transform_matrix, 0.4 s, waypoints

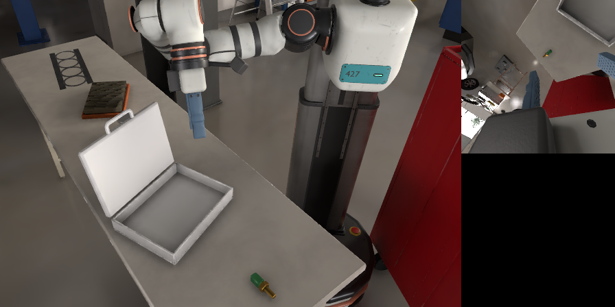R 427 -359 1094, 41 16 -90, -86 -26 -44, 96. Camera 974 -243 1505, -76 -8 -64, -11 99 0
matrix: 0.301 -0.861 0.411 0.427 -0.953 -0.259 0.158 -0.359 -0.029 -0.439 -0.898 1.094; gripper: 0.096

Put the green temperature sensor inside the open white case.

matrix: -0.213 -0.908 0.360 0.500 -0.947 0.283 0.154 -0.339 -0.242 -0.308 -0.920 0.972
